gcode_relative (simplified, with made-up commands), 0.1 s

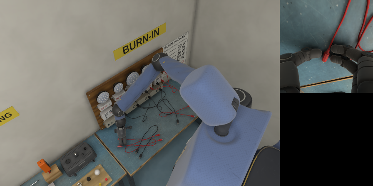R 725 -94 2, 10 6 -99, -78 62 -4, 21, tips 0 -23 158, 15 20 157, -15 21 160. Base. Camera 8 395 1424, 47 -50 -73, -78 -61 -8

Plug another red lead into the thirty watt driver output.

G91 G1 X0.3 Y0.0 Z-0.3 A0.0 B0.0 C0.0 S22.4
M100 (index) 0.0 0.9 1.2
